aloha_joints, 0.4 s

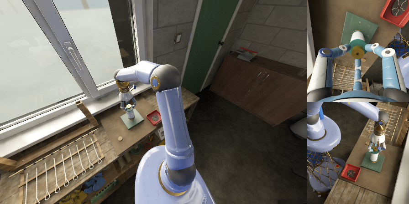R joints 5 31 29 91 -16 62 -161, 530 137 182, 0 1 -100, -99 -16 0, 41, tips 0 -29 147, 25 14 147, -25 14 147. Torso joints 520. Base. Camera 16 125 744, 64 -22 -73, -32 -95 0
[0.084, 0.536, 0.505, 1.594, -0.273, 1.086, -2.813, 0.29, 0.000, -0.029, 0.147, 0.025, 0.014, 0.147, -0.025, 0.014, 0.147, 0.520, 0.000, 0.000, 0.000]

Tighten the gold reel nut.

[0.357, 0.668, 0.942, 1.598, -0.573, 1.169, -3.002, 0.29, 0.000, -0.029, 0.147, 0.024, 0.014, 0.146, -0.024, 0.014, 0.147, 0.518, 0.000, 0.000, 0.000]
